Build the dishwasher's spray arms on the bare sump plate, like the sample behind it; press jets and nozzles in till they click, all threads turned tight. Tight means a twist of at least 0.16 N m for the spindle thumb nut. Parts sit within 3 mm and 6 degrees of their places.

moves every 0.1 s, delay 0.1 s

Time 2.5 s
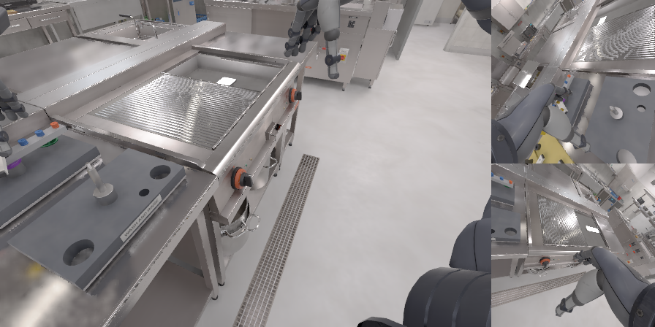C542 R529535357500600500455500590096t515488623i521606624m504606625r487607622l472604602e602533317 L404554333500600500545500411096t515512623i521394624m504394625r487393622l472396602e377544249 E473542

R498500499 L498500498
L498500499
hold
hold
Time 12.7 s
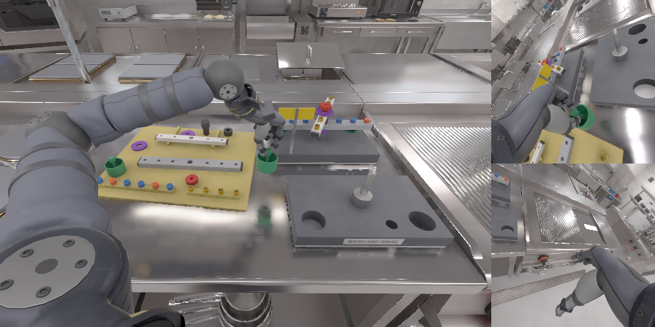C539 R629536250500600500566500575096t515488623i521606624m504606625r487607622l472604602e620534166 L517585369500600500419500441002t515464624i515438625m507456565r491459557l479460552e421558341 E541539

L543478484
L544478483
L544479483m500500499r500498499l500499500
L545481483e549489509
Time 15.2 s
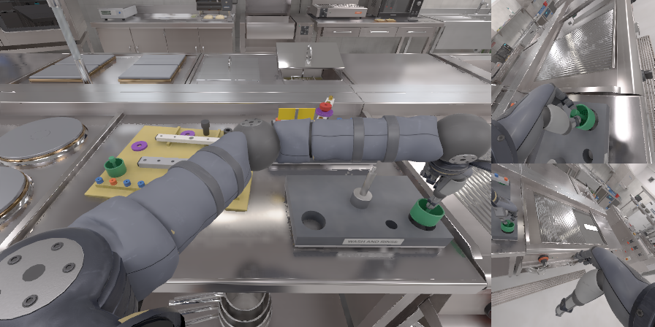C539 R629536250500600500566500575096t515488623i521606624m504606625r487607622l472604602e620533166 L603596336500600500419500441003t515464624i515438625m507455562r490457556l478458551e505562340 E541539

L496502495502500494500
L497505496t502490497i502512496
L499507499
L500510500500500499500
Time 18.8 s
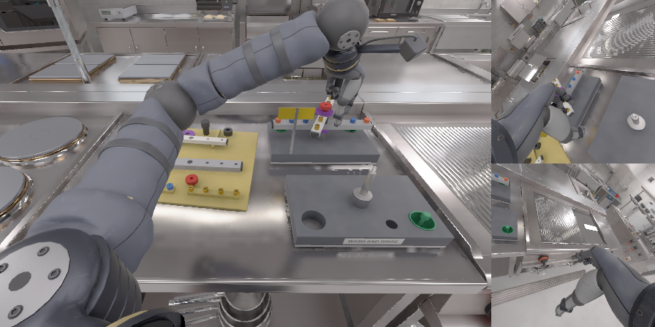C539 R630536250500600500566500575096t515488623i521606624m504606625r487607622l472604602e620533166 L551562375503600502446504416031t515485624i515422625m506457574r490460566l479461559e461550352 E541539

L458503533500493501500e467501498
L459504533500492500500e469501497
L459505532500492500500e471503496
L458507532500492501500e473503495
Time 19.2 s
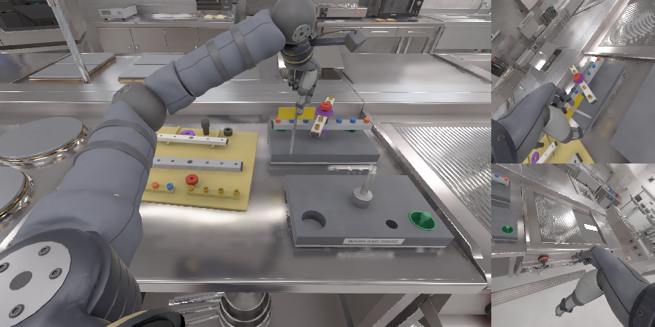C539 R629536250500600500566500575096t515488623i521606624m504606625r487607622l472604602e620533166 L535563388502600502455503411031t515485624i515422625m506457574r490460566l479461559e450550351 E541539

L458508532499492501500
L459509532499493500500
L460511531500493500500
L460512531500493501500
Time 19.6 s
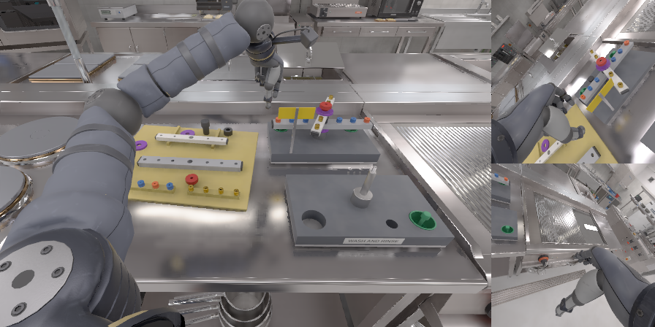C539 R629535250500600500566500575096t515488623i521606624m504606625r487607622l472604602e620533166 L516567402502600501466502406031t515485624i515422625m506457574r490460566l479461559e439552349 E541539

L460512531500493501500
L460514531500492500500
L460516531500492500500e486502495
L460517531500493501500e488500495
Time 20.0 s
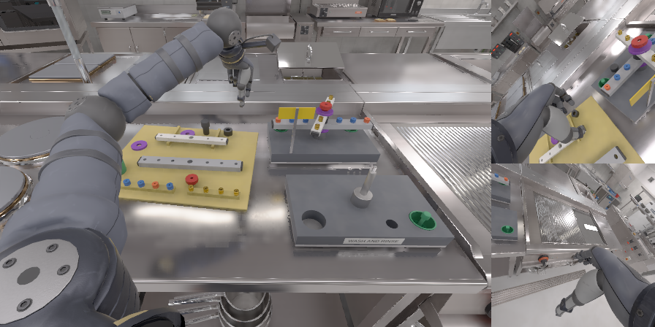C539 R629535250500600500566500575096t515488623i521606624m504606625r487607622l472604602e620533166 L496573418501600501478501402031t515485624i515422625m506457574r490460566l479461559e430554346 E541539

L461519530500493501500
L462521529500493500500
L463523529500494500500
L464526528500494500500
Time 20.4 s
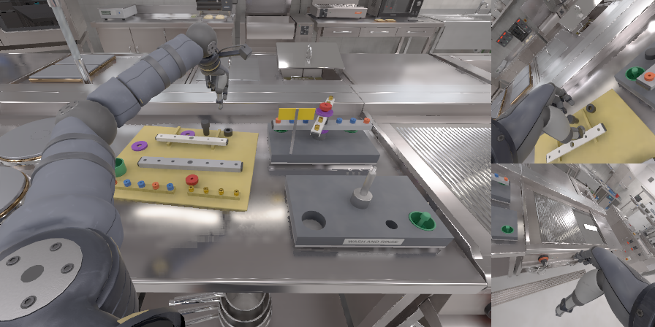C539 R630536250500600500566500575096t515488623i521606624m504606625r487607622l472604602e620534166 L481581430500600500487500401031t515485624i515422625m506457574r490460566l479461559e428555345 E541539

L467531525500494500500
L472534522501494501500
L482532514501496501500
L491527507
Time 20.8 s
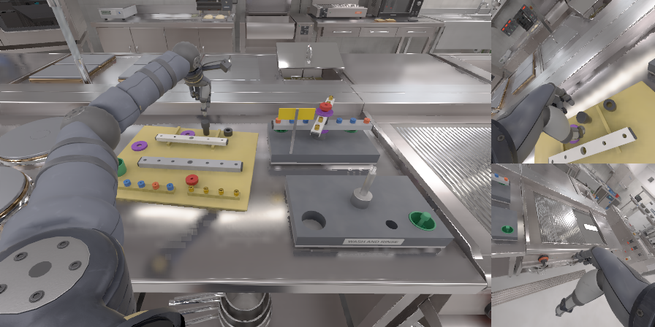C539 R630536250500600500566500575096t515488623i521606624m504606625r487607622l472604602e620534166 L466595441500600500496500400031t515485624i515422625m506457574r490460566l479461559e430559345 E541539

L497515502
hold
hold
hold
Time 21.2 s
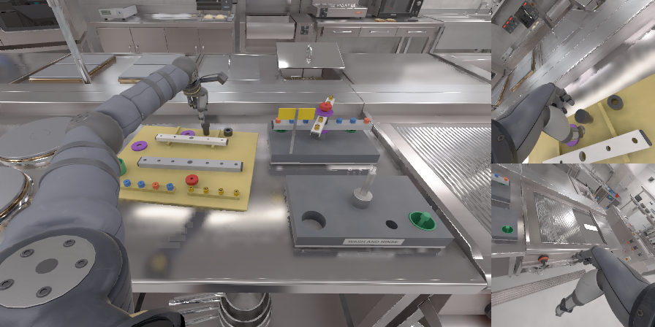C539 R630536250500600500566500575096t515488623i521606624m504606625r487607622l472604602e620534166 L464602443500600500497500400031t515485624i515422625m506457574r490460566l479461559e430561345 E541539

hold
hold
L501508500t500495500i500505500
L501515500500499500500
L501514500t500495500i500505500
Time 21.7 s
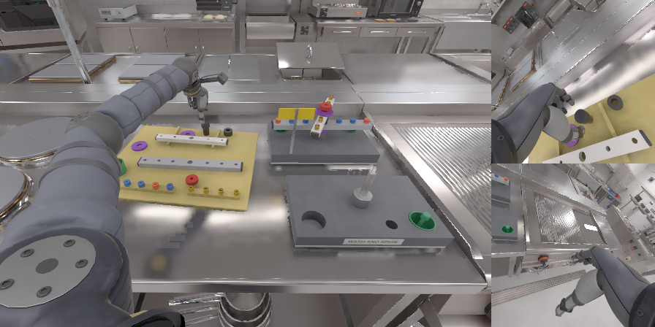C539 R630536250500600500566500575096t515488623i521606624m504606625r487607622l472604602e620534166 L464604443500600500497500400030t515485624i515423625m506457574r490460566l479461559e430561345 E541539

L501510500t500496500i500505500
L501505500t500496500i500505500
Lt500496500i500505500
Lt500496500i500505500
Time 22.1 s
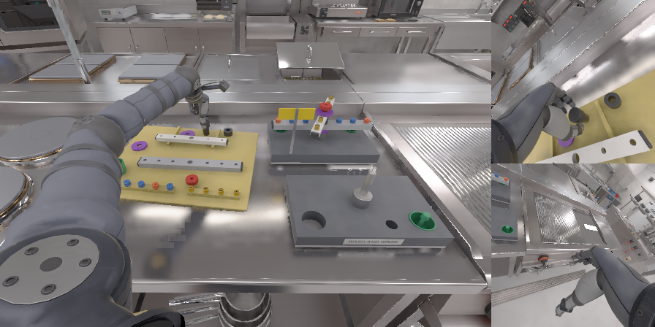C539 R629536250500600500566500575096t515488623i521606624m504606625r487607622l472604602e620534166 L464608443500600500498500400020t515478624i516430625m506457574r490460566l479461559e430563345 E541539

Lt500496500i500505500
Lt500499500i500501500
Lt500494498i500506498m500500499r500500499l500500499
Lt500489497i501511497m500500497r500500497l500500498
Lt501485497i502514496l501500497
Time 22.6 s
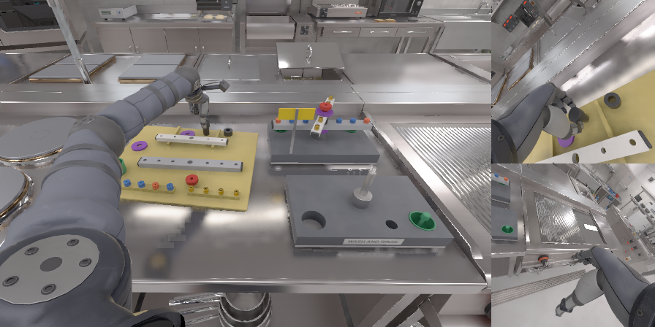C539 R629536250500600500566500575096t515488623i521606624m504606625r487607622l472604602e620534166 L464608443500600500498500400017t515476624i515433626m506457574r490460566l479461559e430563345 E541539

L499497500t501486497m500500497r500500497
L500492499t501486497i502514496m500500497r500500497l501499497
L502482497500501499500m500500497r500500497
L506473495500502499500m500500497r500500497l500500498
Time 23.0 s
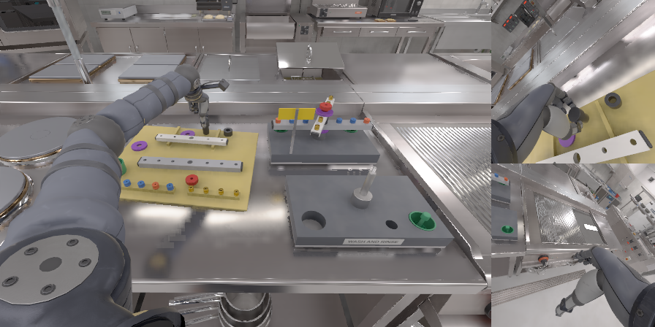C539 R630536250500600500566500575096t515488623i521606624m504606625r487607622l472604602e620534166 L464607443500600500498500400015t515475624i516434625m506456570r490460562l479461556e430563345 E541539

L514466488500503500500m500500497r500500497l500500498e495487499
L522463480500505500500
L528464474500506500500m500500497r500499498l500499498
L531468471499505500500
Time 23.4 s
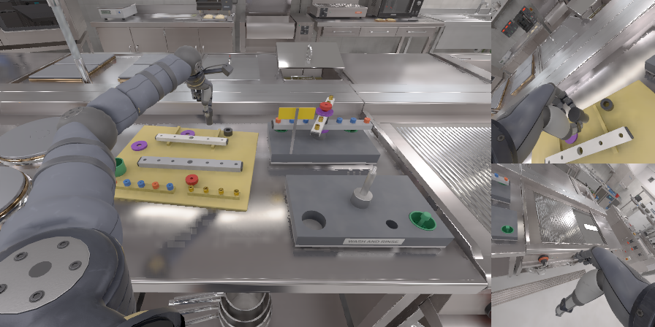C539 R630536250500600500566500575096t515488623i521606624m504606625r487607622l472604602e620533166 L470593438500600500493500400015t515475624i516434625m506456566r490460559l479460553e427558344 E541539

L532473470499505500500
L534475470500506500500t502486497m500499498r499499499l500499499
L535477469500507500500
L536479468499507500500
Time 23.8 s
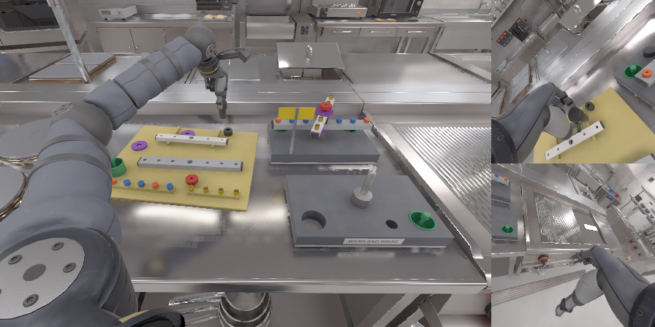C539 R630536250500600500566500575096t515488623i521606624m504606625r487607622l472604602e620533166 L484580424500600500485500401015t515475624i516434625m506456564r490459557l479459552e427555344 E541539

L536480467499506500500r500499499l500499499
L536482467499506500500e512494505
L537483467500507500500e513492505
L537484467500507500500e515494505
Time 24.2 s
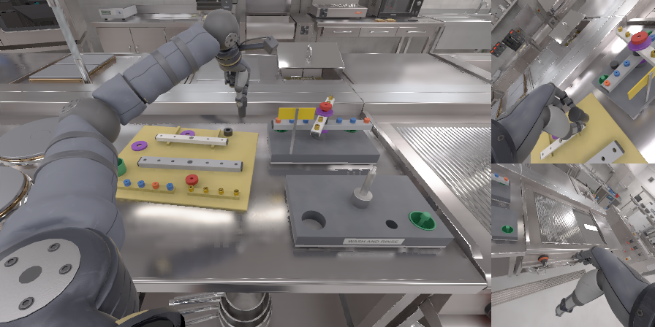C539 R629536250500600500566500575096t515488623i521606624m504606625r487607622l472604602e620534166 L500572410500600500475500403015t516475624i516434625m506455563r490458556l478458551e431554346 E541539

L537486466499507500500e518495506
L538487466499507500500
L538488466500507500500
L538489466500507500500
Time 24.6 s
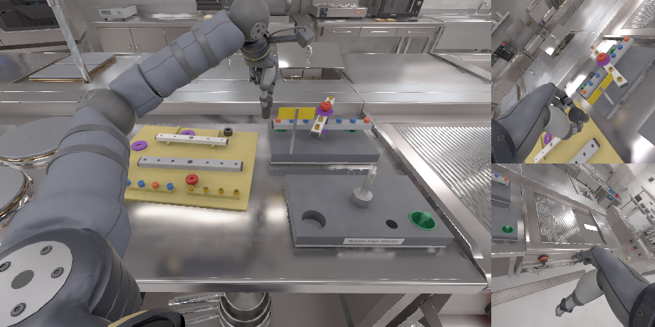C539 R630536250500600500566500575096t515488623i521606624m504606625r487607622l472604602e620533166 L517565395500600500465500406015t516475624i516434625m506455563r490458556l478458551e439551349 E541539

L538490466500507500500
L538493465499506500500
L538495465499506500500e528492503
L539496465500507499500
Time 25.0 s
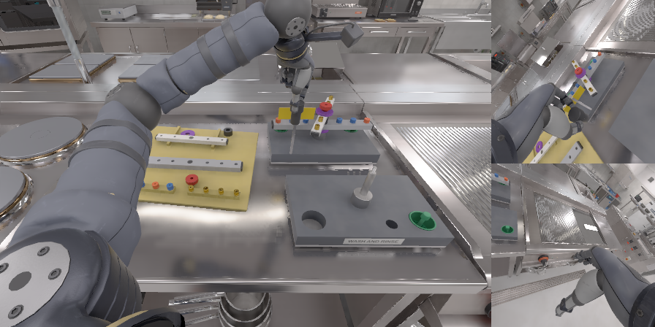C539 R630536250500600500566500575096t515488623i521606624m504606625r487607622l472604602e620534166 L536560377500600500455500411015t516475624i516434625m506455563r490458556l478458551e454548351 E541539

L539497465500507499500
L538500465500507500500
L538503466500507500500
L538506466499506500500
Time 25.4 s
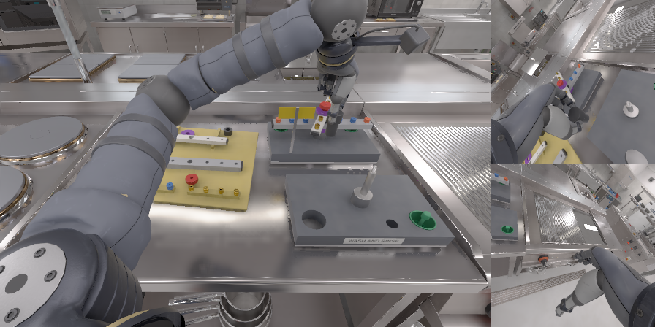C539 R629535250500600500566500575096t515488623i521606624m504606625r487607622l472604602e620533166 L553559362500600500445500416015t516475624i516434625m506455563r490458556l478458551e469546351 E541539

L538510466499506500500
L537514466500506499500e533502494
L535520468500506499500e528505494
L532526470500506500500e527508493
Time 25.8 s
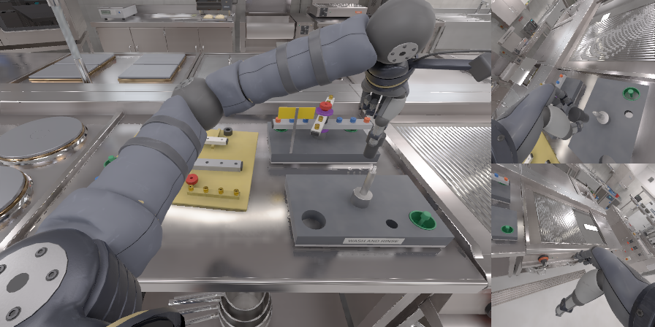C539 R629536250500600500566500575096t515488623i521606624m504606625r487607622l472604602e620533166 L568564348500600500439500421015t516475624i516434625m506455563r490458556l478458551e481547349 E541539

L528533474500506500500
L525538478500506499500
L518543483500505499500
L511546489500505500500
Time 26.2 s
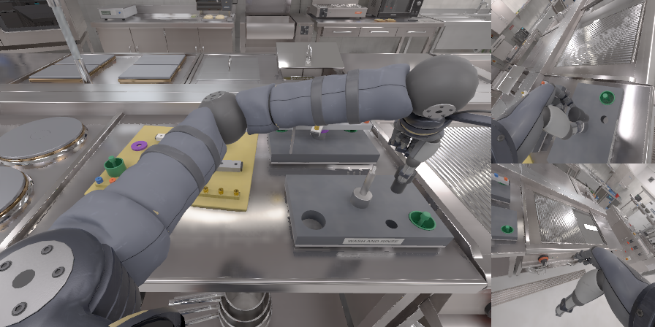C539 R629536250500600500566500575096t515488623i521606624m504606625r487607622l472604602e620533166 L581578336500600500432500427015t516475624i516434625m506455563r490458556l478458551e491553347 E541539

L506540494
L502529498
L500515499500501499500
hold
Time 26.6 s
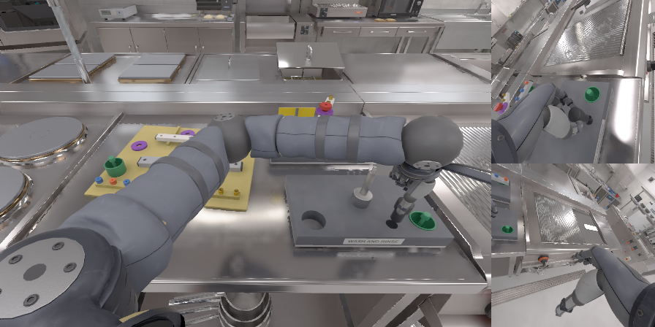C539 R629536250500600500566500575096t515488623i521606624m504606625r487607622l472604602e620533166 L585595333500600500428500430015t516475624i516434625m506455563r490458556l478458551e493563345 E541539

hold
hold
hold
L499501501t501482495i502518495m500500501r500499500l500500501
L499502501t503470489i505530488r500499501
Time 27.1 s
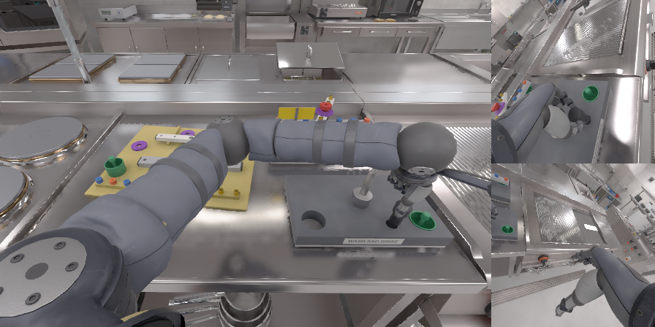C539 R629536250500600500566500575096t515488623i521606624m504606625r487607622l472604602e620533166 L584596333500600500428500431015t516475624i515434625m506455563r490458556l478458551e492564346 E541539

L499505500500500501500t504461482i507538481r500499500e500499500
L499509500t504460482
L500514500t504460482i508539480
L500518500m500499500
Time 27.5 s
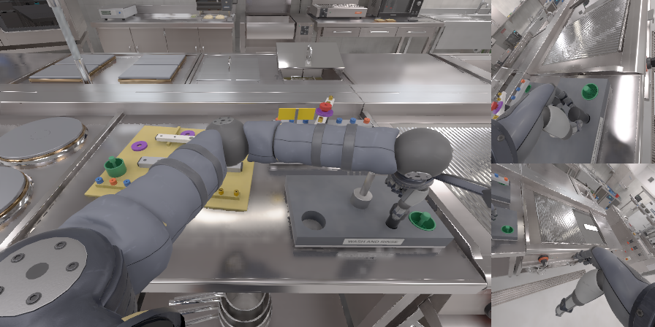C539 R629536250500600500566500575096t515488623i521606624m504606625r487607622l472604602e620534166 L584600333500600500428500431014t515473624i515434625m506455563r490457556l478458551e492564346 E541539

L500521500
L499524501
L499525501
L499524501
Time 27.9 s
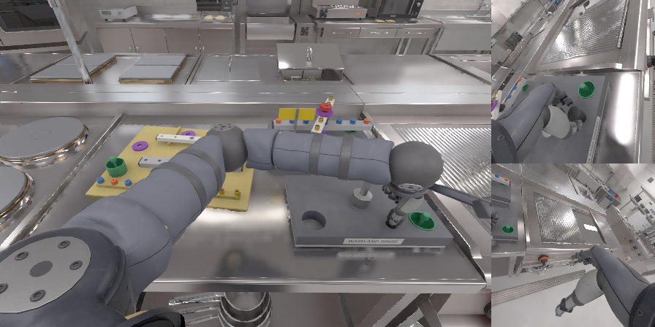C539 R630536250500600500566500575096t515488623i521606624m504606625r487607622l472604602e621534166 L585606333501600500428501431014t515473624i515434625m506455563r490457556l478458551e491569346 E541539

L498522501
L498521501
L498520501
hold
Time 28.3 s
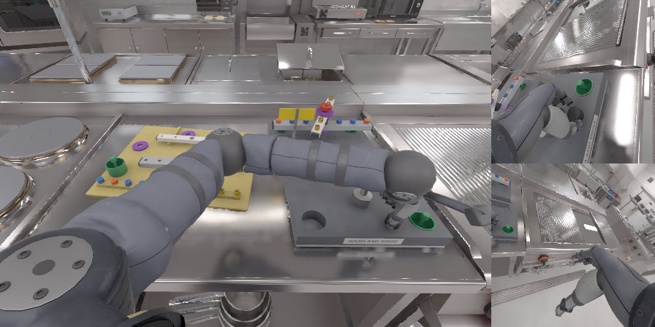C539 R630536250500600500566500575096t515488623i521606624m504606625r487607622l472604602e621534167 L585608334501600501428501431013t515472624i515433625m506455563r490457556l478458551e491570346 E541539

L499509502e499498501
L500500502
L501499501
hold
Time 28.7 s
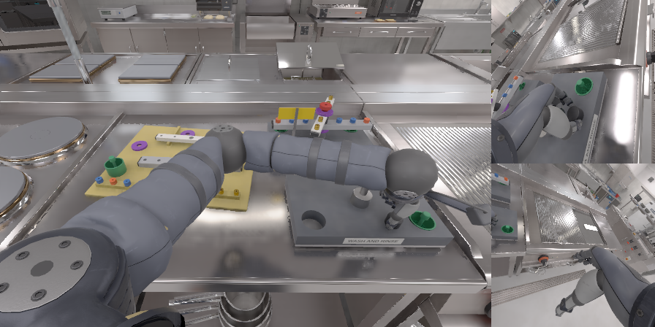C539 R630536250500600500566500575096t515488623i521606624m504606625r487607622l472604602e620533166 L584608333500600500428500431014t515473624i515433625m506455563r490457556l478458551e490568346 E541539

hold
L500500501
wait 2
L500499501t502479493i504522493
Lt500501500i500501500
L500498501t500501500i500499500
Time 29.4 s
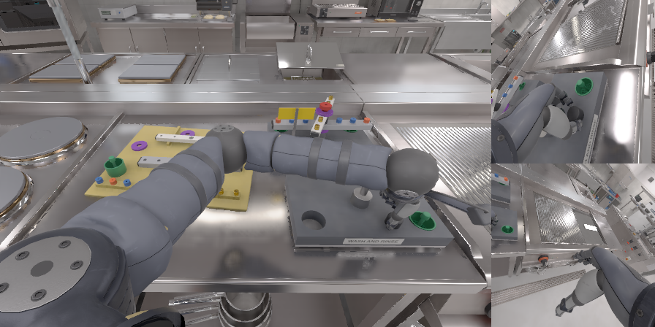C539 R629536250500600500566500575096t515488623i521606624m504606625r487607622l472604602e620533166 L584608333500600500428500431015t516473624i515433625m506455563r490457556l478458551e491568346 E541539

L500496500t499502500i499497500
L499486500t500502500i500496500
L499475500t500507500i500492500m500501503r500501502l500501501
L495463502500498500500t500508500m500502506r500502504l501503503
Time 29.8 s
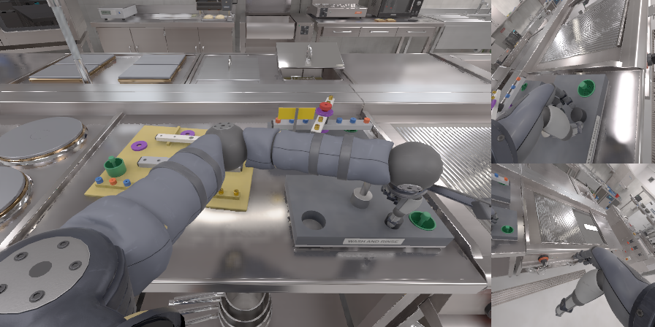C539 R629536250500600500566500575096t515488623i521606624m504606625r487607622l472604602e620533166 L584603333500600500428500431020t515477624i515429625m506455563r490457556l478458551e491567346 E541539

L490454504500496500500t500505500i500496500m500502507r500501503l500501503
L480453507500495500500m500500506r500503504l501502503e489476506
L471457511500495500500m500500505r500502504l501501505e480477508
L463464514500494500500e473482509
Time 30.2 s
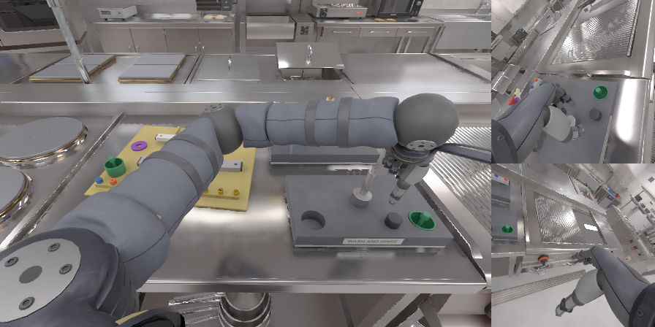C539 R629536250500600500566500575096t515488623i521606624m504606625r487607622l472604602e620534166 L577584336500600500432500427028t515483624i515424625m506456571r490460561l478461555e489558347 E541539

L457472516500494500500r500500502e467486508
L453479517500494501500r500500502
L452483518500494501500l500500501
L451488518500494500500r500499501
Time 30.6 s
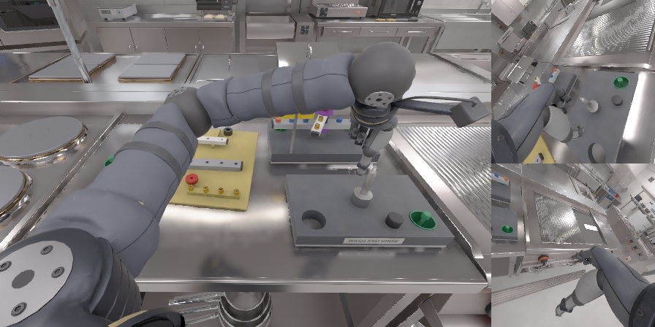C539 R630535250500600500566500575096t515488623i521606624m504606625r487607622l472604602e620533166 L558572343500600500439500421028t515483624i515424625m506457574r490461565l479461559e474552351 E541539

L449492518500494500500r500499501
L448496517499494501500
L448498517499494501500
L449499517500494501500e448501491
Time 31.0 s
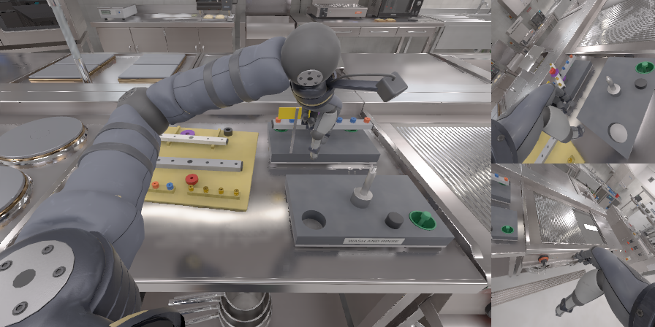C539 R630535250500600500566500575096t515488623i521606624m504606625r487607622l472604602e620533166 L536569351500600500447500415028t515483624i515424625m506457574r490460566l479461560e454552352 E541539

L449501517500494501500e447500487
L448502517500494500500e447499481
L448504516500494500500
L448505516500493500500
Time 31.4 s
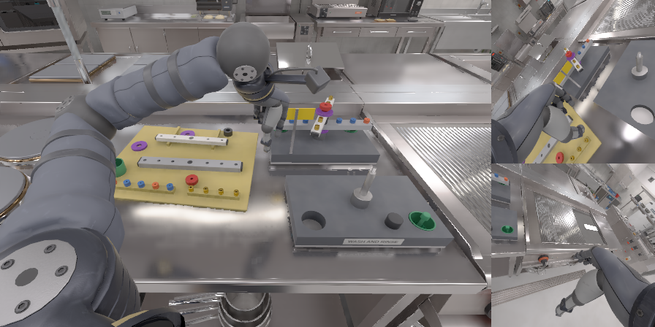C539 R630536250500600500566500575096t515488623i521606624m504606625r487607622l472604602e620533166 L512570359500600500455500411028t515483624i515424625m506457574r490460566l479461560e430552346 E541539

L449506516500493501500
L449508516500494501500
L449509515500494500500
L449509515500493500500
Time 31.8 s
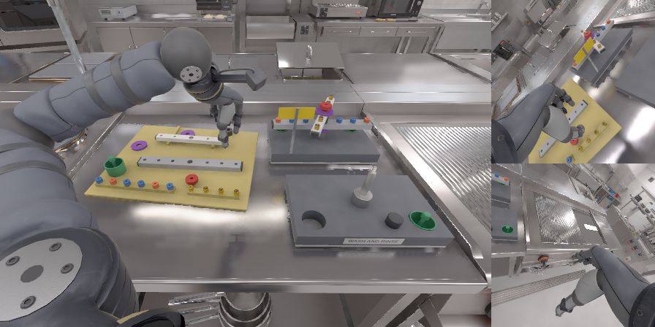C539 R629536250500600500566500575096t515488623i521606624m504606625r487607622l472604602e620533166 L490573366500600500464500407028t515483624i515424625m506457574r490460566l479461560e408552332 E541539

L449509514500493500500
L449510514500494500500
L449511515500494500500
L449512514500494500500e480496463
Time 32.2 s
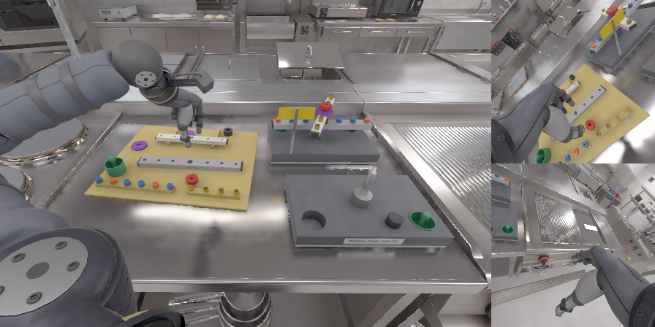C539 R630535250500600500566500575096t515488623i521606624m504606625r487607622l472604602e620533166 L467577372500600500474500404028t515483624i515424625m506457574r490460566l479461560e392550314 E541539

L449513514500494501500e484498467
L449513514500494501500e486499469
L449514513500494500500e490499473
L449515513501494500500e492500476
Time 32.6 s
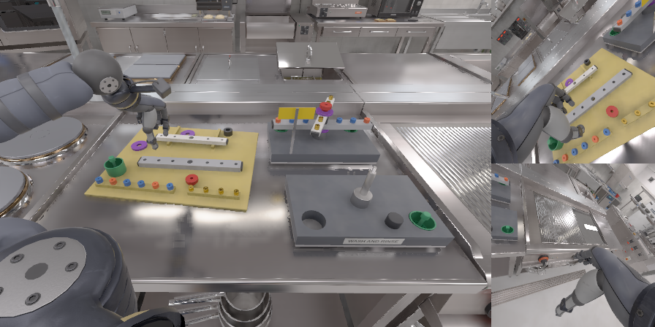C539 R629536250500600500566500575096t515488623i521606624m504606625r487607622l472604602e620534166 L444583378500600499483499402028t515483624i515424625m506457574r490460566l479461560e385548299 E541539

L450515513501494500500
L450516512500494500500
L450518512500494501500
L451518512500495501500
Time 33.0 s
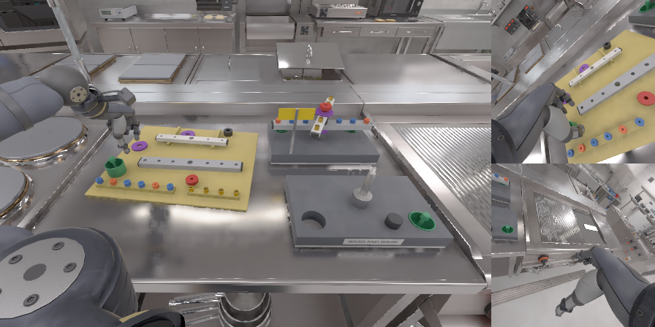C539 R630536250500600500566500575096t515488623i521606624m504606625r487607622l472604602e620534166 L419592385500600500493500400028t515483624i515424625m506457574r490460566l479461560e381548289 E541539

L453519510500495500500e498506493
L464519507
L477518505501498500500
L489511502
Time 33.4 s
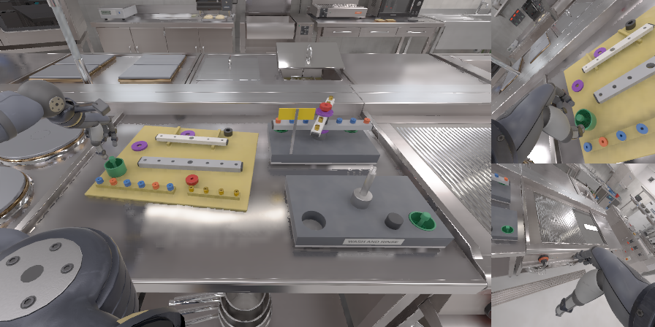C539 R630536250500600500566500575096t515488623i521606624m504606625r487607622l472604602e621534166 L403600388501600500498500400028t515483624i515424625m506457574r490460566l479461560e381550287 E541539

hold
L500499500500500501500
hold
L501501500t500496500i500504500
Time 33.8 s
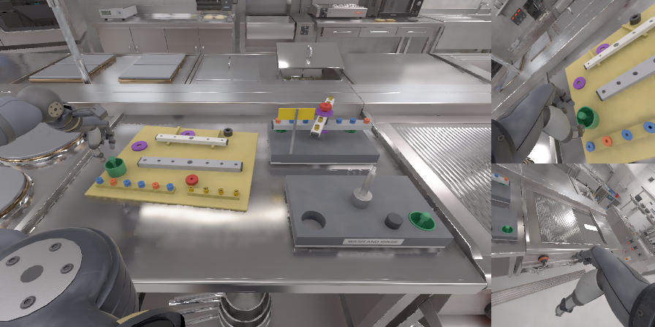C539 R630536250500600500566500575096t515488623i521606624m504606625r487607622l472604602e620534166 L401601389500600500498500400028t515483624i515424625m506457574r490460566l479461560e381550287 E541539

L502508501t500495500i500505500
L502514501i500505500
L501514501t500496500i500505500
L500510500t500496500i500505500
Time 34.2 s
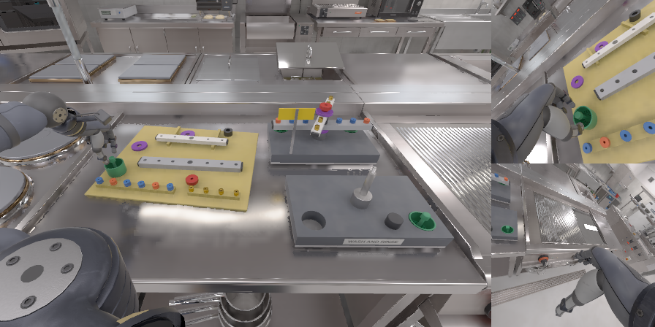C539 R629536250500600500566500575096t515488623i521606624m504606625r487607622l472604602e620534166 L402606389500600500498500400020t515478624i515429626m506457574r490460566l479461560e381550287 E541539

L500505500i500505500
Lt499496500i500506500
Lt499496500i500506500
Lt500496500i501506500
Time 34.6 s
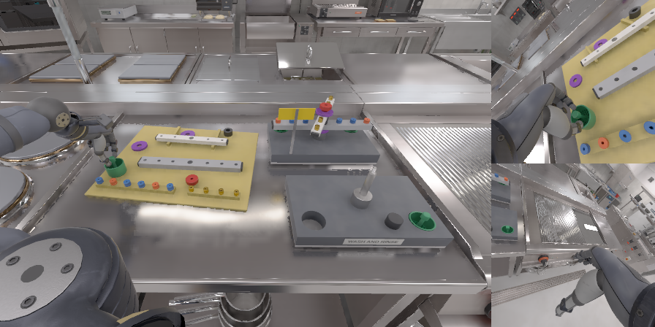C539 R630536250500600500566500575096t515488623i521606624m504606625r487607622l472604602e620534166 L402607389500600500498500400014t515474624i515435626m506457574r490460566l479461560e381551288 E541539

Lt500496500i500506500
Lt500496500i500506500
Lt500496500i501506500
Lt500498500i500502499
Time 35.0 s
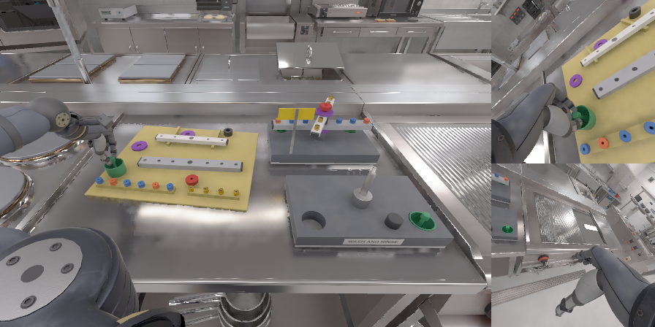C539 R630536250500600500566500575096t515488623i521606624m504606625r487607622l472604602e620534166 L402607389500600500498500400006t515470625i516442626m506457574r490460566l479461560e381551288 E541539

Lt500496499i501506498
Lt501491497i502509496m500500498r500500498l500499498
Lt501488497i502512496m500500497r500500497l501500497
Lm500500497l501499497
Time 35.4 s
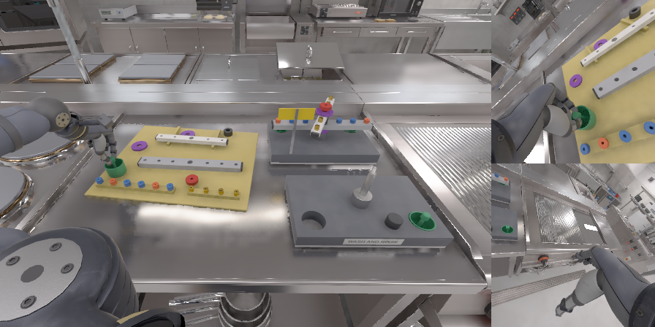C539 R630536250500600500566500575096t515488623i521606624m504606625r487607622l472604602e620534166 L402607389500600500498500400005t515469624i516443625m506457573r490460565l479461558e381551288 E541539

L500497499t501488497m500500497r500500497l501499497
L502493499m500500497r500500497
L509486500500501500500m500500497r500500497l500500498
L518482500500502500500t502489497m500500497r500500497l500500498
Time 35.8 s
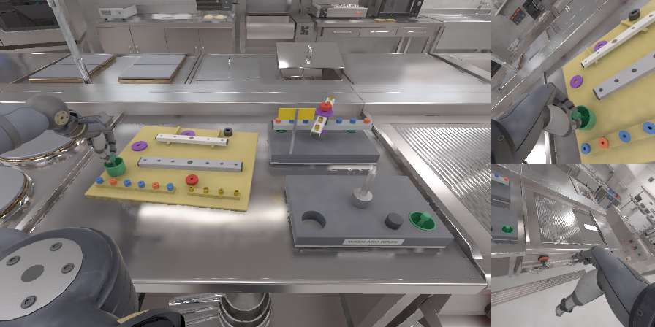C539 R630536250500600500566500575096t515488623i521606624m504606625r487607622l472604602e620534166 L403605389500600500498500400004t515469624i516443625m506456569r490460561l479460555e381550287 E541539

L533482498500504500500
L546485496500506500500m500500497r500499497l500499498
L551489494499506500500e503500512
L552491492499506500500m500500497l500499498e504502515
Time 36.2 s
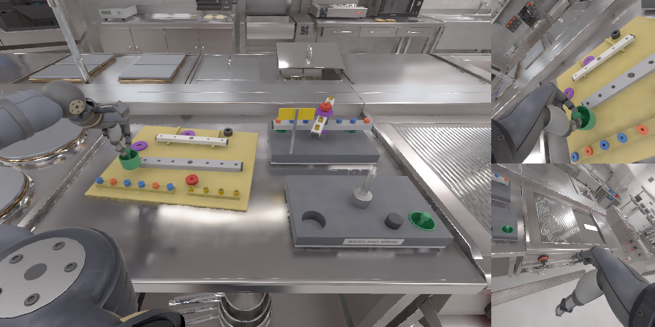C539 R630536250500600500566500575096t515488623i521606624m504606625r487607622l472604602e620533166 L419598388500600500491500400004t515469624i516443625m507456566r491459558l479459553e382549290 E541539

L552493491500507500500m500499498r499499499e505504517
L552494489500507499500
L551495487500507499500
L551495486500507500500r500498499
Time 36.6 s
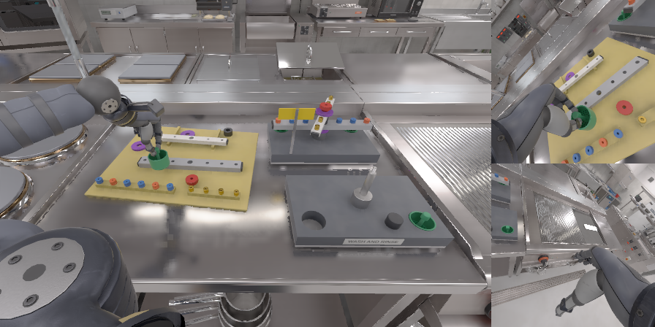C539 R629536250500600500566500575096t515488623i521606624m504606625r487607622l472604602e620533166 L442595383500600500481500402005t515469624i516443625m507455563r490458556l478458551e384550297 E541539

L551496485500507500500
L551496485500507500500
L550496484499508500500
L550497482499508499500
